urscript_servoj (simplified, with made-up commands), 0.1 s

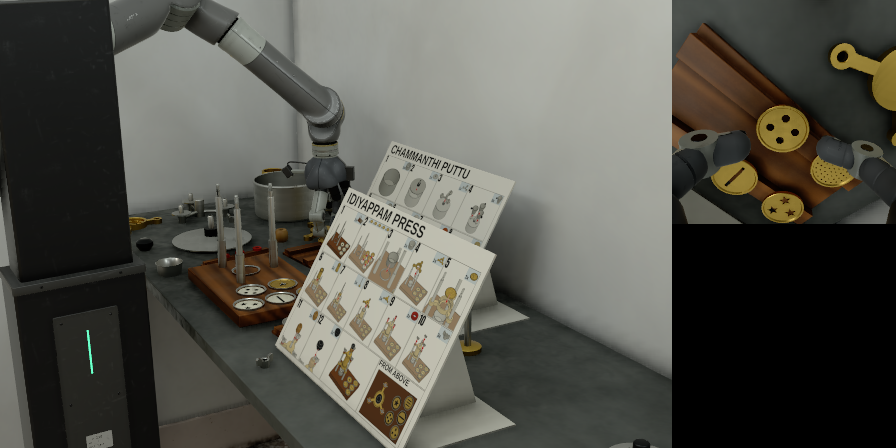R joints 59 69 -39 82 37 55 -84, 116 -626 822, -1 -1 -100, 68 -73 0, 52, tips 0 -39 161, 30 123 159, 0 37 163, -30 125 157. Torso joints 845. Base. Camera -1656 331 1437, 84 -46 -29, -49 -87 -3
servoj([1.0303, 1.1998, -0.6886, 1.4375, 0.6523, 0.9652, -1.4626])
rq_move(168)
set_thumb([0.000, -0.039, 0.161])
set_index([0.030, 0.123, 0.159])
set_middle([0.000, 0.037, 0.163])
set_ring([-0.030, 0.125, 0.157])
set_torso([0.845])
set_base([0.000, 0.000, 0.0000])

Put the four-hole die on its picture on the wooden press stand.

servoj([1.0411, 1.2281, -0.6848, 1.4184, 0.6765, 0.9709, -1.4392])
rq_move(167)
set_index([0.030, 0.125, 0.157])
set_middle([0.000, 0.036, 0.163])
set_ring([-0.030, 0.124, 0.157])
